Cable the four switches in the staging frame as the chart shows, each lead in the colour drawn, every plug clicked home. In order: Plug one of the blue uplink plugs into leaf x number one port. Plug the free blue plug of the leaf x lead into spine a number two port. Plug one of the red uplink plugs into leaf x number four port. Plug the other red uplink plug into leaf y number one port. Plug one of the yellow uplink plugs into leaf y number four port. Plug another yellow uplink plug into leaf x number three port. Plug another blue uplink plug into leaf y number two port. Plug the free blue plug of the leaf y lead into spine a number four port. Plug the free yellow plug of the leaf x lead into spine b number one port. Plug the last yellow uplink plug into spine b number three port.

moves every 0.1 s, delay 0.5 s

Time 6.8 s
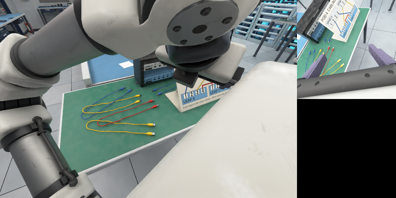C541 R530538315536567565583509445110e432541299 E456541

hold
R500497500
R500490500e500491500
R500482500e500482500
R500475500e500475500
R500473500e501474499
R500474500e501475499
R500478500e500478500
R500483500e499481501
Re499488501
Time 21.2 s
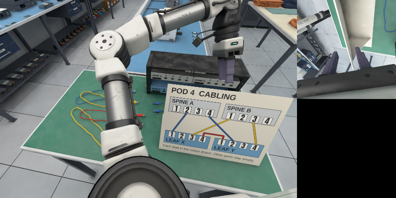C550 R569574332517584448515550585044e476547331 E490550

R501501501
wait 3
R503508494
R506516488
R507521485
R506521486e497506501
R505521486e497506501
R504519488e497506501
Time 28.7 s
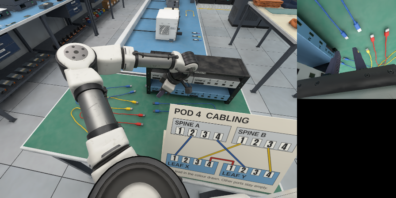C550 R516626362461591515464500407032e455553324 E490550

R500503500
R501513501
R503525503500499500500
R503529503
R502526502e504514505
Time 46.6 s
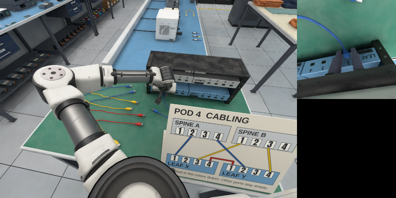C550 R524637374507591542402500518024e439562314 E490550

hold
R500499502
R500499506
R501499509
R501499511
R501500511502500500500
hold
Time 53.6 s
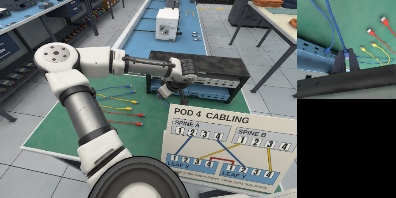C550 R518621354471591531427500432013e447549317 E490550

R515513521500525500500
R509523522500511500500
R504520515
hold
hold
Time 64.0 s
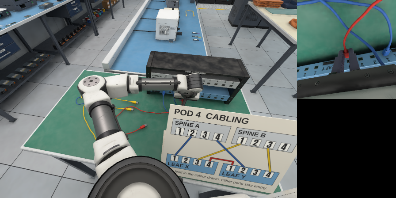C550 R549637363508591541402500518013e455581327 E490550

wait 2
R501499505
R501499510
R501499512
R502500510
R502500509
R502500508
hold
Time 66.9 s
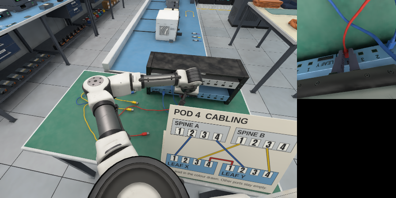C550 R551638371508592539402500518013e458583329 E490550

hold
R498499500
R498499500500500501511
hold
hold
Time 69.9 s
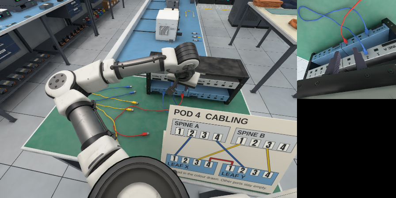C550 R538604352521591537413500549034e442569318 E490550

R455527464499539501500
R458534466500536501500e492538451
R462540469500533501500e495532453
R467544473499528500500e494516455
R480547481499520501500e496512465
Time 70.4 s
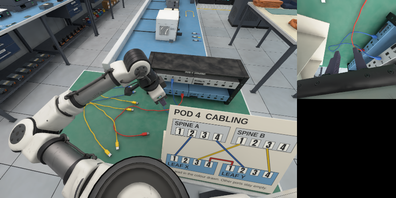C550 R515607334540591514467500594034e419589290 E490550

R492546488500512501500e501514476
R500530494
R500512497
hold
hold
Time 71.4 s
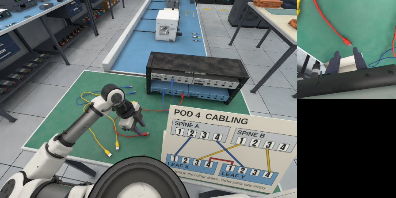C550 R495635317540591488529500596034e415611258 E490550

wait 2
R502513500
R505525500
R505529500
R503524501
R501518500
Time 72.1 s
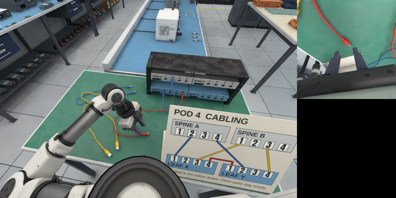C550 R495635317540591488529500596034e415610259 E490550

R501512500
R500506500
hold
R500502500500500500466
hold
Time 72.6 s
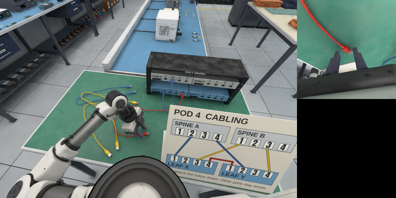C550 R496645317540591488529500596034e417616257 E490550

hold
hold
hold
hold
hold
hold
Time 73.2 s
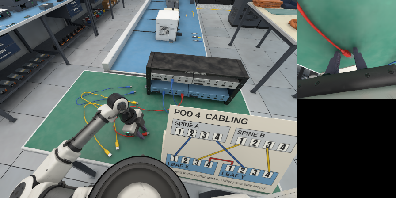C550 R497648317540591488529500596034e418617256 E490550

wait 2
R503484502500498500500
R506466504500495500500
R512450507500491499500e494479524
R517446508500487499500e494475528
R521444509500485499500e495470533
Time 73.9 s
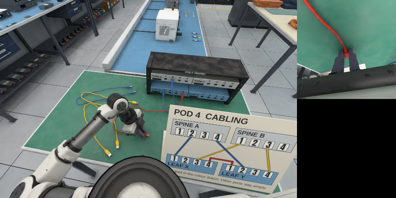C550 R497648317540591488529500596013e418617256 E490550

R523444510500485499500e497466536
R524444511500486499500e499462538
R524444510500486499500e502458537
R525445510500486499500e505455536
R526446511499485499500e508450534
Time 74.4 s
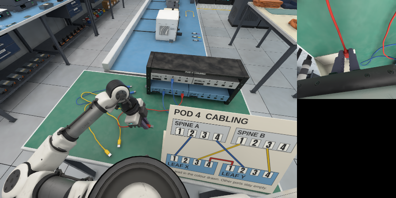C550 R501631320541591493518500598013e416610264 E490550

R530449513499483499500e512446534
R534452515500480499500e517442532
R540458516501477499500
R544463518501475499500
R548472520500472500500
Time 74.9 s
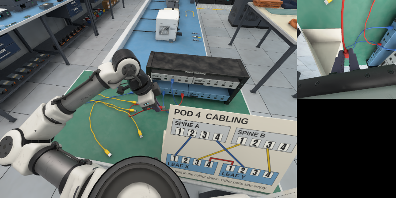C550 R513601325542591504491499600013e416590282 E490550

R551480522500470500500
R553489523500468499500e554455536
R553496523501468499500e561477544
R553505522500468499500e567497550
R551513521500469500500e571507547
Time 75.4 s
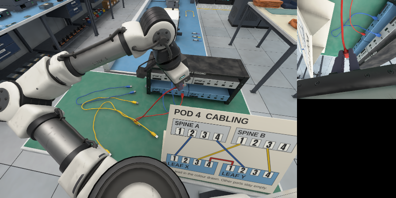C550 R532580333538591520454500589013e425561299 E490550

R547526519500471500500e564507536
R540537516501475500500
R528548512501482500500
R518555508500488500500
R509560505500493500500e514522511
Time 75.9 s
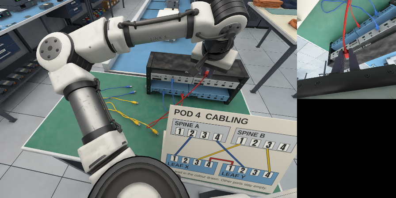C550 R558577344522591536415500553013e453543318 E490550

R505561502e508524509
R503560501500499500500e505525508
R502559502500499500500e505527508
R502555506500499500500e506526507
R503549511
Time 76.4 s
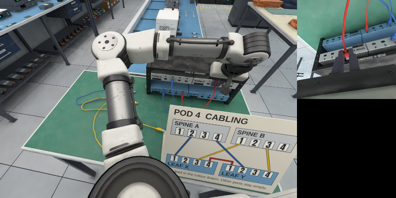C550 R574598350509591541402500521013e477548331 E490550

R503541518
R503534520
R503521514
hold
hold
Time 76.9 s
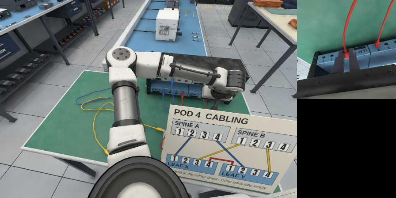C550 R575624351508590542402500519013e481560335 E490550

hold
hold
hold
hold
hold
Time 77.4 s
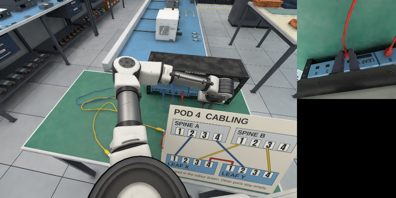C550 R577638358508590542402500519013e483569337 E490550

R500499504
R501500509500499500500e501496500
R502500511
R502500510
R501500509
R501500508
R501500505
hold
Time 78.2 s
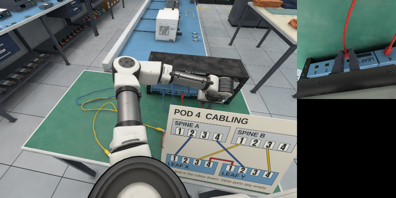C550 R577638360508590542402500518013e483569337 E490550

hold
R500500502
R500500499
hold
hold
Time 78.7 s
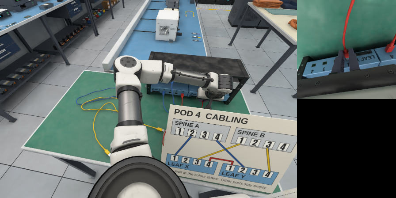C550 R578638363507591541402500518013e484569337 E490550

R500500503
R501500506
hold
hold
R500500502
R500500499
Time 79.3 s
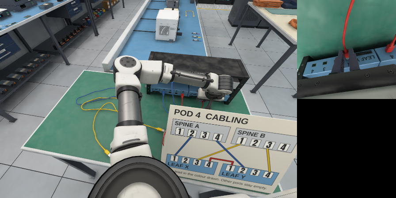C550 R578638362508590542402500518013e484569337 E490550

hold
hold
R500500503
R501500505
R501500506
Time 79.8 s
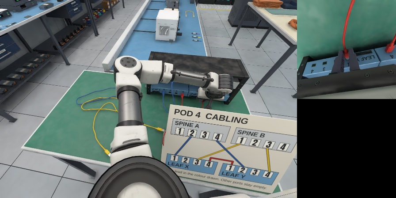C550 R578638363507591541402500518013e484569337 E490550

hold
hold
hold
R499500506
R500500509
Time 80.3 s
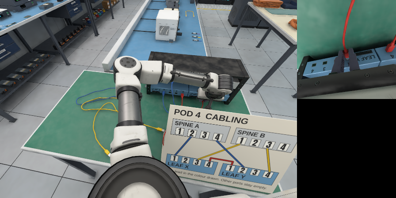C550 R578638363508591542402500518013e484569337 E490550

R500500512
R500500512
R500500511e502497500
hold
R499500503
R498500499502500500500
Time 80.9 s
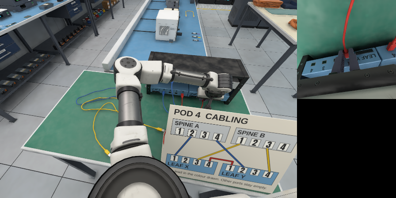C550 R578638364508591541402500518013e484570337 E490550

R498500498
hold
hold
R498499500
R498499500499499501511
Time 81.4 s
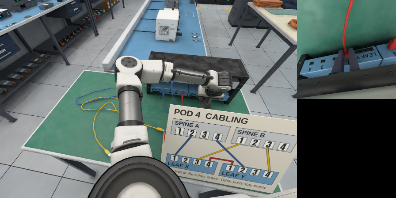C550 R579638366508591541402500518013e485569337 E490550

hold
hold
R498500500
R499500500501500500500
hold
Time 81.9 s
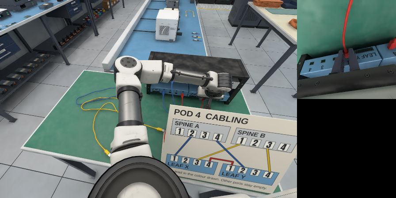C550 R578638366508590542402500519013e484569337 E490550

R500500500500500500500
hold
hold
hold
R499486491
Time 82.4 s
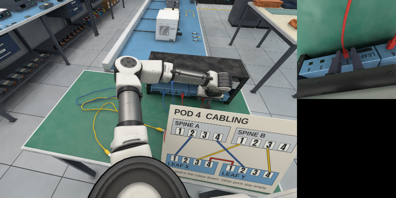C550 R578638366508590542402500518024e484569337 E490550

R497471482500501500500e495482497
R494460475500504500500e487475495
R490462475500508500500e481478493
R487472480500514500500e474485491
R484484485500518500500e470494490
R481491488499524500500e462498487
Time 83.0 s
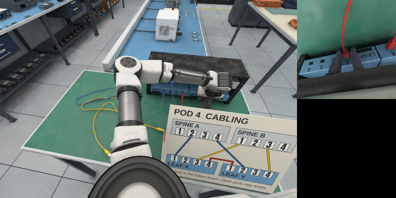C550 R578637365508591542402500518024e484568337 E490550

R479493487499529500500
R474493486499534501500
R471493484500537501500
R468494483500539500500
R466495481500540500500e452517470
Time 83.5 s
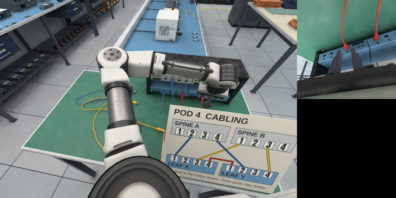C550 R573621354515590540406500535024e473560333 E490550

R462497479500540500500e454519467
R457499477500540501500
R452504475499537501500
R449508474499533501500
R447513475500527501500e466525457
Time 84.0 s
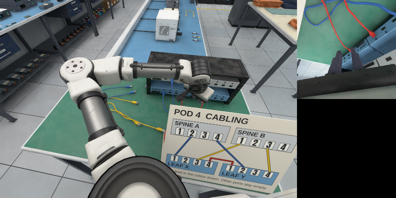C550 R561618348532591528435500576024e449564323 E490550

R448516475500522501500e468522454
R449520476499518501500e471520452
R453524477499515501500e477520454
R468532483499510501500e486520466
R484537488500506501500e494519480
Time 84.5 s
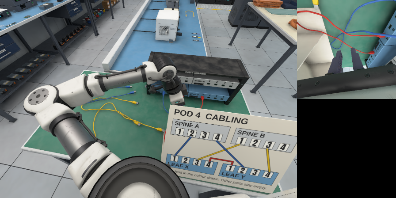C550 R540617337542591502496500600024e428576305 E490550

R496527494500503501500
R499512498
hold
hold
R503518500
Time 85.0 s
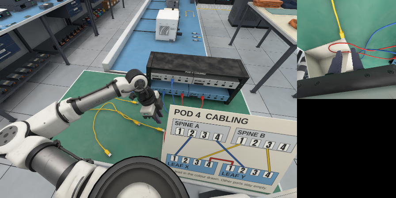C550 R515628324540591488530500595024e416587283 E490550

R505534500
R505535500
R502524501
R500512500
hold
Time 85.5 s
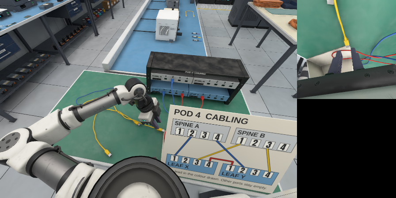C550 R514635323539591487532500595024e415590281 E490550

hold
R500501500500500500476
hold
hold
hold
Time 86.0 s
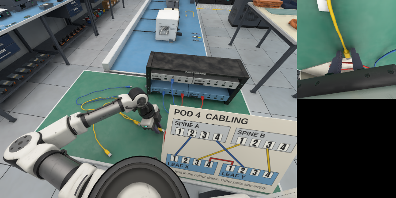C550 R515648323539591487532500595024e417597281 E490550

hold
hold
hold
hold
R495483502e496487498
R492465503500499499500
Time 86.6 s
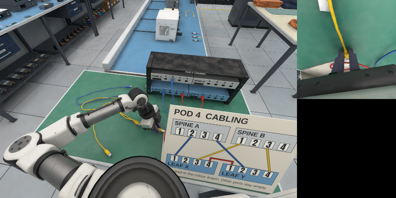C550 R515648323540591486532500595013e417597281 E490550

R497451506499497499500
R509451507499495498500
R530461510499492498500e509480529
R547473511500489499500e519480543
R558479512500487499500e527480552
R559480512500487499500e532480552
R558481512500487499500e537478551
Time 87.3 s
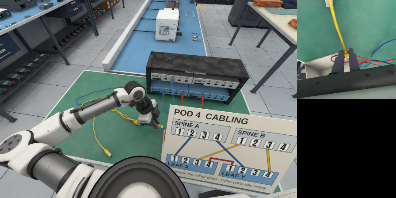C550 R513637324540591487531500595013e415591280 E490550

R558482512500486500500e540477548
R559483512500484499500e545473544
R560485513500481499500
R559489514501478499500
R559494514501474500500
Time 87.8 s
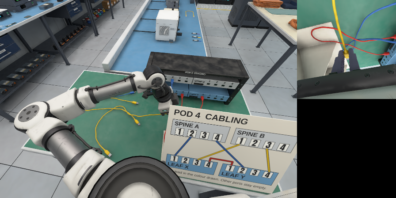C550 R532623329543590493515500599013e425581301 E490550

R558500514500468500500e564473530
R555506514500462500500
R547513513501459500500
R539519512501458500500
R533522511501458499500e565498511
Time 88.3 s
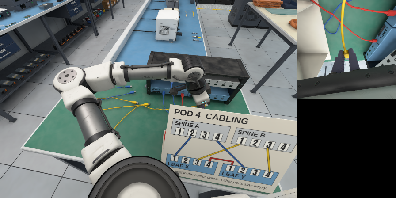C550 R561614335543590505487501599013e449568323 E490550

R530525511501458500500e566502507
R527529514501462500500e560510504
R523533518500468500500e553516501
R515535522500480500500
R508533522
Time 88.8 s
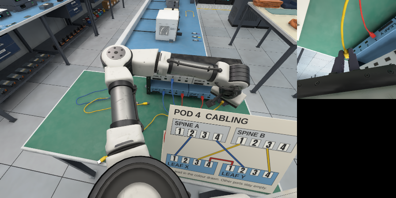C550 R590618342530590531429500570013e482558335 E490550

R502522515
R500509507
hold
hold
hold
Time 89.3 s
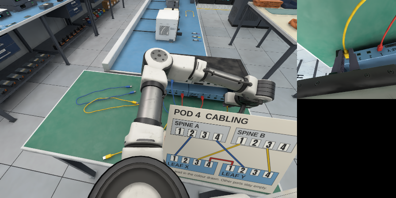C550 R603632349508590543402500519013e509563337 E490550

R501500505
R502500509
R502500511
R502500509
R502500508
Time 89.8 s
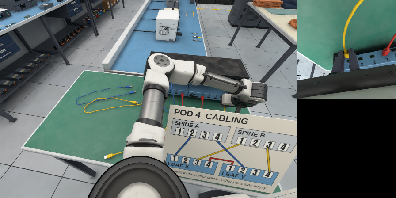C550 R603638353508590543402500518013e510567337 E490550

R502500508
hold
hold
hold
R500499505e501496500
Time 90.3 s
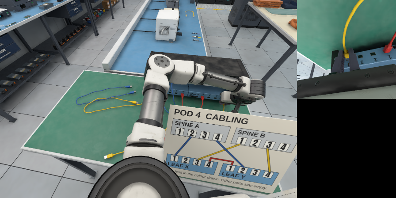C550 R604638357508590543402500519013e510568337 E490550

R500500509501499500500
R500500511
R500500511
R500500510
hold
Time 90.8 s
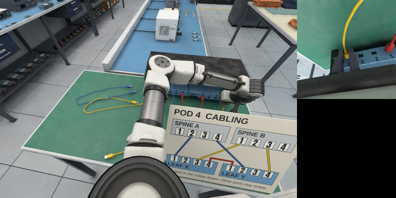C550 R605638358508590542402500519013e511569337 E490550

R499500505
R498500501
hold
hold
R498500501504499500500
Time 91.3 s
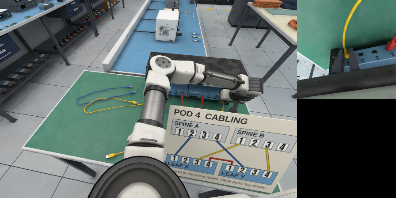C550 R605639361508591542402500518013e511569338 E490550

R498501501507499499500
R499501503
R499500504
R499500506
R499500508
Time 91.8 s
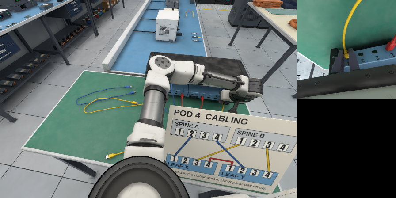C550 R605639360508590543402500518013e511569337 E490550

R499500509
R499500508
R499500504e502495499
R498500498e501494499
Re500497500
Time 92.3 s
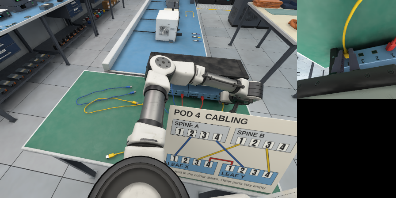C550 R605639360509588547402500518013e511569338 E490550

hold
hold
hold
R498500499
R498500500500500501511
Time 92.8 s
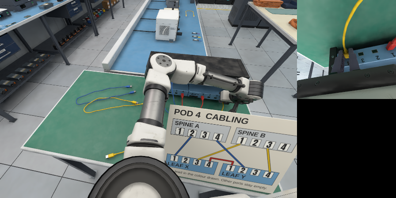C550 R605638361509587548402500518013e511567337 E490550

hold
hold
R498500500500499500500
R499500500
hold
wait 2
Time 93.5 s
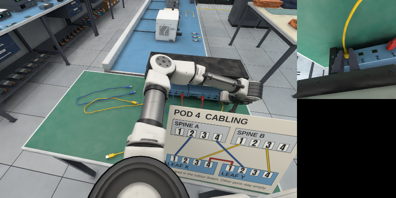C550 R605639361509587548402500519013e511568337 E490550

hold
R498485490
R496469481
R491455476501502500500e488473497
R484451479501504500500e480469496
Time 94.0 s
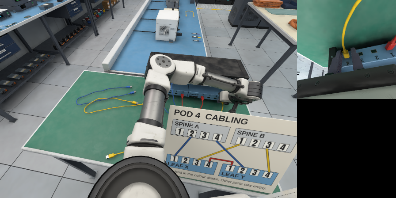C550 R605639361509587548402500518024e511568337 E490550

R473452489501508500500e463471496
R462457499501512500500e448474494
R453465506501515500500
R449470507501516500500
R446478508501517499500e425498483
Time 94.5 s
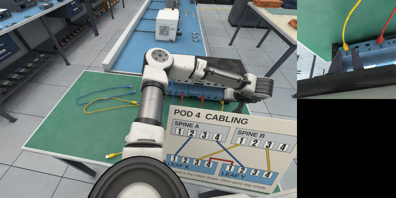C550 R603629355510587549402500519024e509562337 E490550

R444485508502518499500e423503477
R442491508502519499500e423510471
R442495507502519499500e426518466
R442499507502519499500e431522461
R442502507502519499500e437526457
